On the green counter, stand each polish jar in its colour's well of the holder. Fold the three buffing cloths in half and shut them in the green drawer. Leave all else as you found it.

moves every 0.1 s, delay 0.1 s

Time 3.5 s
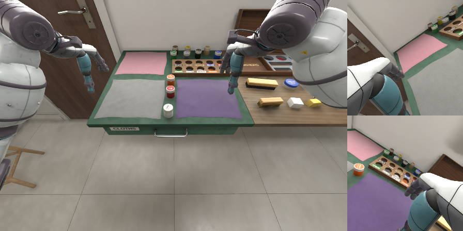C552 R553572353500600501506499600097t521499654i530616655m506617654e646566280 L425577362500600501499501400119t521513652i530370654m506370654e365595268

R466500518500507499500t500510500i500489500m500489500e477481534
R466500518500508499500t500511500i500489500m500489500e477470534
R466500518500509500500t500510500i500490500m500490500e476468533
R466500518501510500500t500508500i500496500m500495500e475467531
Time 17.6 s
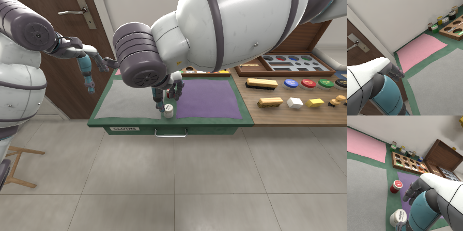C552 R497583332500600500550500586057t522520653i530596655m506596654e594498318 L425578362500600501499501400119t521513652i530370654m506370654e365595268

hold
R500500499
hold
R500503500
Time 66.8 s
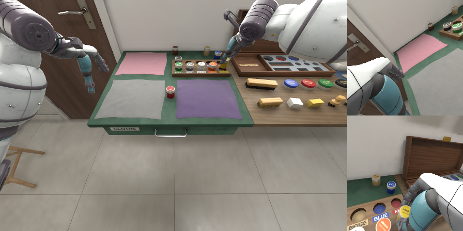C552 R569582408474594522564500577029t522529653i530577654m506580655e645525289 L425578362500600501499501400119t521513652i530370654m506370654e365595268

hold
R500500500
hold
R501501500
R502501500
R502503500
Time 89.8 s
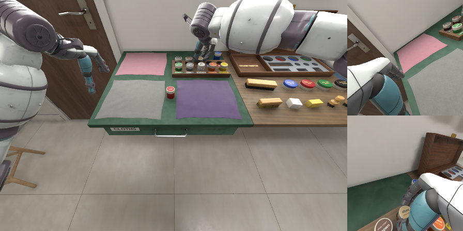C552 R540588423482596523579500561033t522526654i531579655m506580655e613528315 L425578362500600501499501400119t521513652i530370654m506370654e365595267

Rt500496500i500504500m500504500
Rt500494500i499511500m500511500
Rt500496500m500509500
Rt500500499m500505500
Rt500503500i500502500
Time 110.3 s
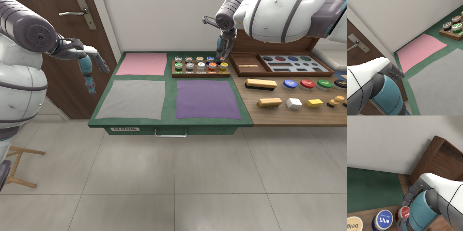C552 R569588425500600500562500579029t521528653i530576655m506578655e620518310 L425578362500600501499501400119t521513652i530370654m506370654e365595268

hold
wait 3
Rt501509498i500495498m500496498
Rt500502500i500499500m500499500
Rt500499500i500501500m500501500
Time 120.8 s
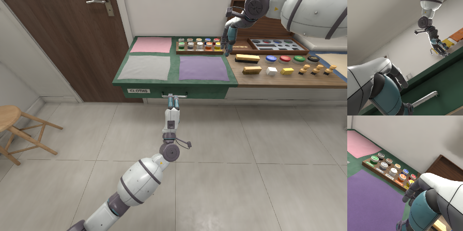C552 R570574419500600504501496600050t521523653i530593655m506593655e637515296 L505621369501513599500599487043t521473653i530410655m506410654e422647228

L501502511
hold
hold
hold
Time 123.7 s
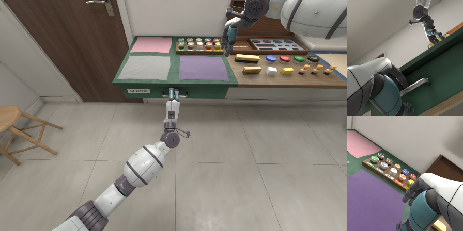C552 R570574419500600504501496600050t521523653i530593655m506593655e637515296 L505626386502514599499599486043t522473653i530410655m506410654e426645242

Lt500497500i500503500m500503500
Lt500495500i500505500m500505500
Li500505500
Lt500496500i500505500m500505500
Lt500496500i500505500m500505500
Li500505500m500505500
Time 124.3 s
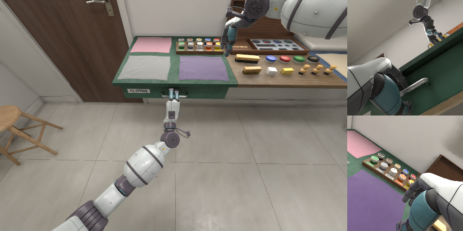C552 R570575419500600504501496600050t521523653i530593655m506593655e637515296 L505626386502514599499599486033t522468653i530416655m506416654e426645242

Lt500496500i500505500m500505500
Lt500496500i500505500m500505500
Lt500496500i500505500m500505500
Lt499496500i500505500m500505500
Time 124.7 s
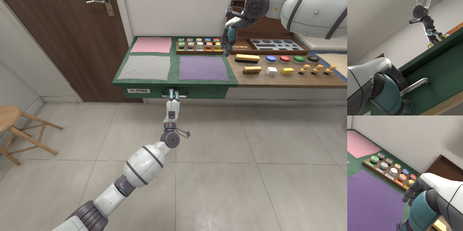C552 R570575419500600504501496600050t521523653i530593655m506593655e637515296 L505626386502514599499599486022t522464653i530422655m506422654e426645242

Lt499496500i500505500m500505500
Lt500496500i500505500m500505500
Lt500495500i500506500m500505500
Lt500495500i500506500m500505500
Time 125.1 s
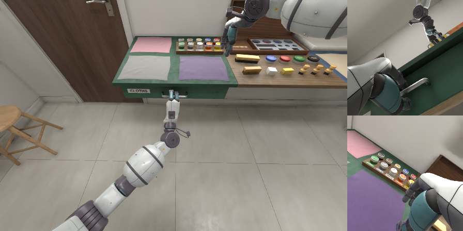C552 R570575419500600504501496600050t521523653i530593655m506593655e637515296 L505626386502514599499599486011t521459653i530428655m506428654e426645242

Lt500495500i500506500m500505500
Lt500495500m500505500
Lt500495500i500501499
Lt500495500
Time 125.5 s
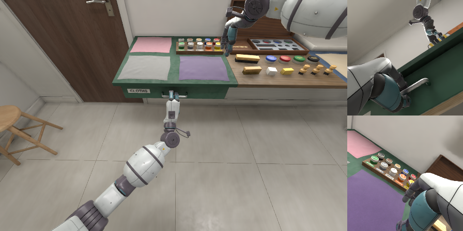C552 R570574419500600504501496600050t521523653i530593655m506593655e637515296 L505626386502514599500599486000t522454653i530433656m506434655e426645242

Lt500496498i500506498m500501499
Lt501487495i500514496m500504498
Lt503478490i499520492m500507496
L500500499t503474489i499522491m501508496
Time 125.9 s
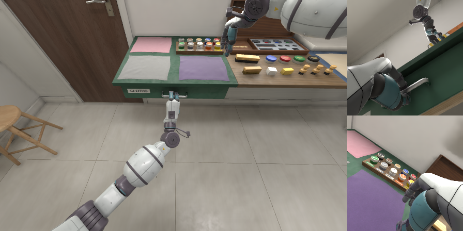C552 R570575419500600504501496600050t521523653i530593655m506593655e637515296 L505626386502514599500599486000t522450653i530434655m506436654e426645242

L500500496t503474489
L500500494
L499500491i504522491m500506497
L499500491
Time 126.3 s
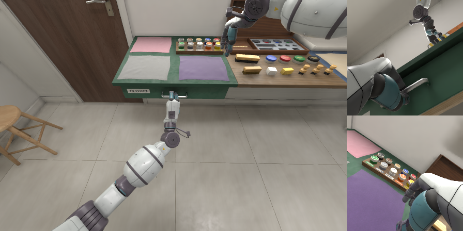C552 R570575419500600504501496600050t521523653i530593655m506593655e637515296 L505626385502514599500599486000t520449652i525435655m507439653e426645242

L499500491
L499500491
L499500491
L499500490
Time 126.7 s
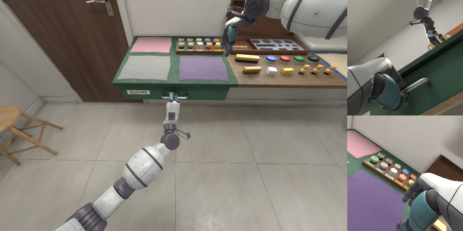C552 R570575419500600504501496600050t521523653i530593655m506593655e637515296 L505626383502514599500599486000t521449652i526435655m506439653e425645240

L499500491
L499500491
hold
L499500495
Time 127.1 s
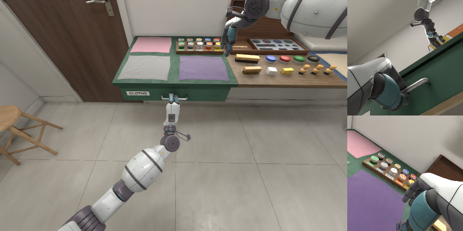C552 R570575419500600504501496600050t521523653i530593655m506593655e637515296 L505626380502514599500599486000t521449652i526435655m506439653e424646238

hold
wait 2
L499500496
L499500492
L499500486
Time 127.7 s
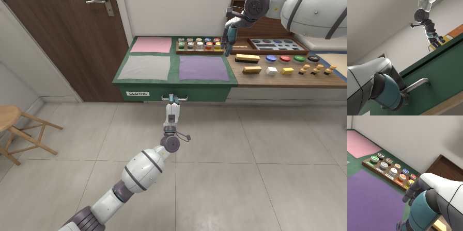C552 R570575419500600504501496600050t521523653i530593655m506593655e637515296 L505626380502514599500599486000t521449652i526435655m506439653e424646238

L499500480
L499500474
L499500470
L499500467
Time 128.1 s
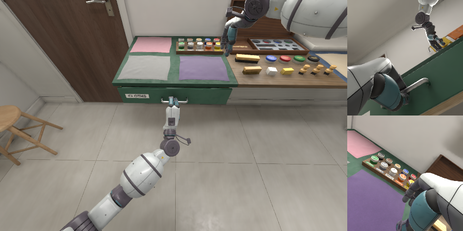C552 R570575419500600504501496600050t521523653i530593655m506593655e637515296 L505626374502514599500599486000t521449652i526435655m506439653e423646233

L499499466
L499500466
L499500466
L499499466
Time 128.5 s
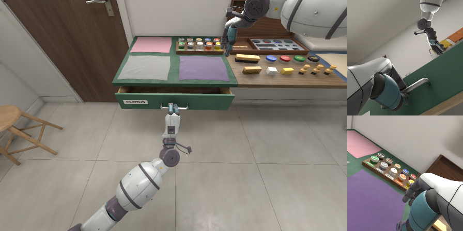C552 R570575419500600504501496600050t521523653i530593655m506593655e637515296 L505626362502514599500599486000t521449652i526435655m506439653e419647224

L499500466
L499500466
L500499466
L500499467
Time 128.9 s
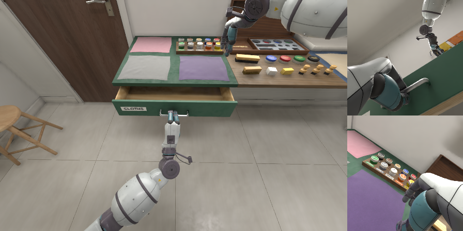C552 R570575419500600504501496600050t521523653i530593655m506593655e637515296 L505626349502514599500599486000t521449652i526435655m506439653e416647215

L500499470
L500499475
L500499481
L500499487
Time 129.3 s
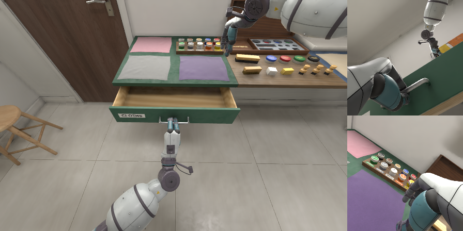C552 R570575419500600504501496600050t521523653i530593655m506593655e638515296 L505626339502514599500599486000t521449652i526435655m506440653e413646207

L500499492
hold
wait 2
L500499495
L500499493
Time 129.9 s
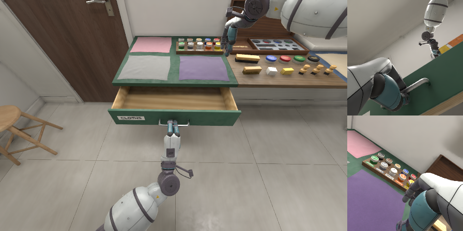C552 R570575419500600504501496600050t521523653i530593655m506593655e637515296 L505626336502514599500599486000t521449652i526435655m506440653e412645206

L500499491
L500499491
L500499490
L500499490
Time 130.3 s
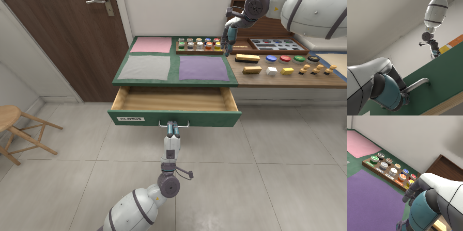C552 R570575419500600504501496600050t521523653i530593655m506593655e637515296 L505626334502514599500599486000t521449652i526435655m506440653e412645204

L500499490
L500499491
L500499491
L500499491
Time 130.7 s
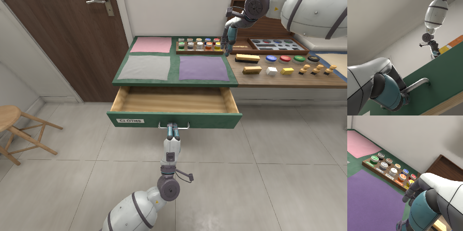C552 R570575419500600504501496600050t521523653i530593655m506593655e637515296 L504626331502514599500599486000t521449652i526435655m506440653e411645203

L500499491
L500499491
L500499490
L500499490
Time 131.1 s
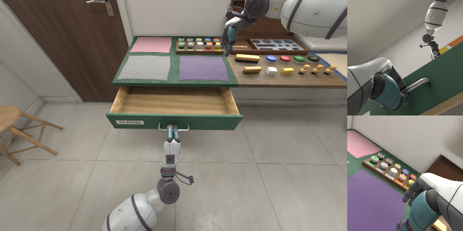C552 R570575419500600504501496600050t521523653i530593655m506593655e637515296 L504626329502514599500599486000t521449652i526435655m506440653e410644201

L500499490
L500499491
L500499491
L500499491
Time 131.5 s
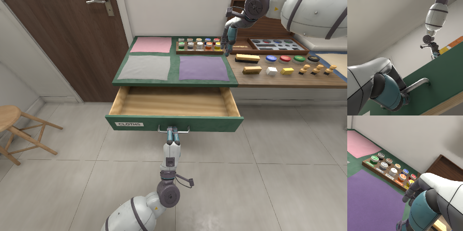C552 R570575419500600504501496600050t521523653i530593655m506593655e637515296 L504626326502514599500599486000t521449652i526435655m506440653e410644199

L500499491
L501499491
L501499491
L500499490
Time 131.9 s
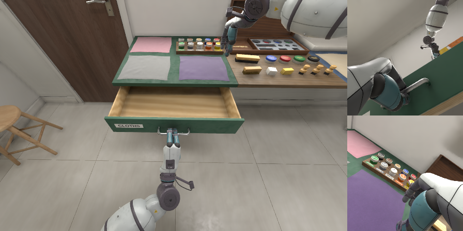C552 R570575419500600504501496600050t521523653i530593655m506593655e637515296 L504626324502514599500599486000t521449652i526435655m506440653e409644198

L500499490
L500499490
L501499491
L501499491
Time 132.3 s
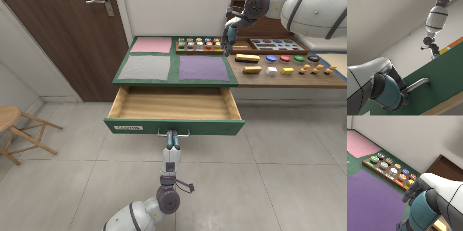C552 R570575419500600504501496600050t521523653i530593655m506593655e637515296 L504626322502514599500599486000t521449652i526435655m506440653e408643196

L501499491
L500499490
L500499490
L501499491
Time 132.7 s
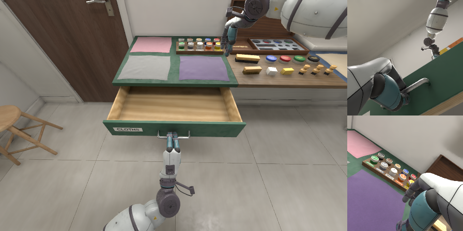C552 R570575419500600504501496600050t521523653i530593655m506593655e638515296 L504626319502514599500599486000t521449652i526435655m506440653e408643195

L501499491
L501499491
L501499490
L501499490
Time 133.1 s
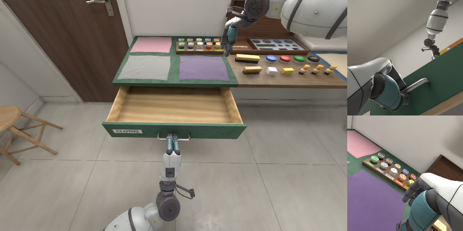C552 R570575419500600504501496600050t521523653i530593655m506593655e638515296 L504626317502514599500599486000t520449652i526435655m506440653e407642193

L501499490
L501499491
L501499491
L501499491
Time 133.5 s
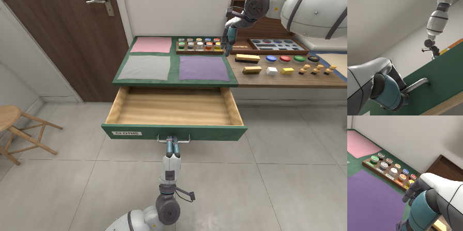C552 R570575419500600504501496600050t521523653i530593655m506593655e638515296 L504626314502514599500599486000t520449652i526435655m506440653e406642192

L501499490
L501499490
L501499490
L501499490
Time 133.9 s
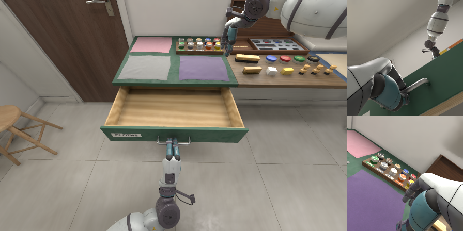C552 R570575419500600504501496600050t521523653i530593655m506593655e638515296 L504626312502514599500599486000t520449652i526435655m506440653e406641190

L501499491
L501499491
L501499491
L501499491
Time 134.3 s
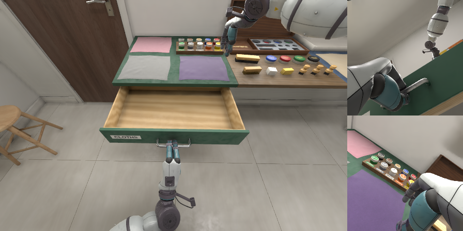C552 R570575419500600504501496600050t521523653i530593655m506593655e638515296 L504626309502514599500599486000t520449652i526435655m506440653e405641189

L501499493
L501499495
hold
hold
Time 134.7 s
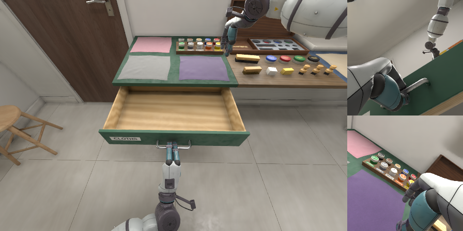C552 R570575419500600504501496600050t521523653i530593655m506593655e638515296 L504626308502514599500599486000t520449652i526435655m506440653e405640188

L501499496
L501499493
L501499491
L501499490
L501499490
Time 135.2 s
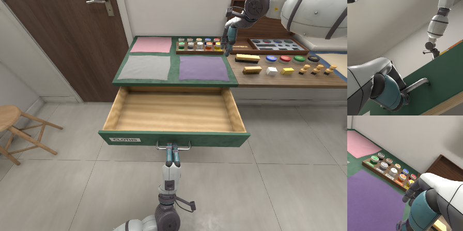C552 R570575419500600504501496600050t521523653i530593655m506593655e638515296 L504626306502514599500599486000t520449652i526435655m506440653e404640187

L501499490
L501499491
L501499491
L501499491
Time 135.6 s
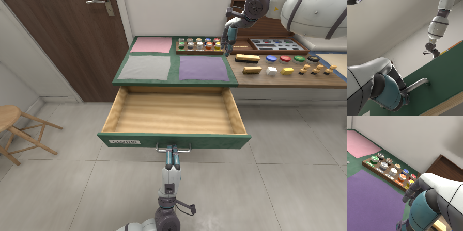C552 R570575419500600504501496600050t521523653i530593655m506593655e638515296 L504626304502514599500599486000t520449652i526435655m506440653e404639186

L501499490
L501499491
hold
hold
